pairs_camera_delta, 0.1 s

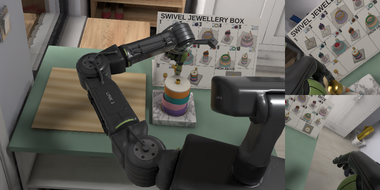R 456 5 1017, -7 76 65, 30 -60 74, 96, tips 15 -12 123, 21 106 124, 4 106 125, -13 107 122, -28 104 102. L 129 -100 1323, -6 76 65, -5 65 -76, 15, tips 14 -27 124, 15 -69 126, 7 -44 67, -10 -41 59, -22 -41 54. Base. Camera 951, 7 -76 -65

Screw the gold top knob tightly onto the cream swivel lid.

R: position x=+1 y=+0 z=+0 rotation rx=+0.1 ry=+0.0 rz=+0.0 | L: position x=+1 y=-1 z=+0 rotation rx=+1.2 ry=-14.1 rz=-12.0 grip=-15 thumb thumb_x=+2 thumb_y=-9 thumb_z=-2 index index_x=+2 index_y=+10 index_z=-2 middle middle_x=-1 middle_y=+1 middle_z=+5 ring ring_x=+0 ring_y=+1 ring_z=+5 little little_x=+1 little_y=+1 little_z=+4 | base forward=+0 left=+0 turn_left=+0.0
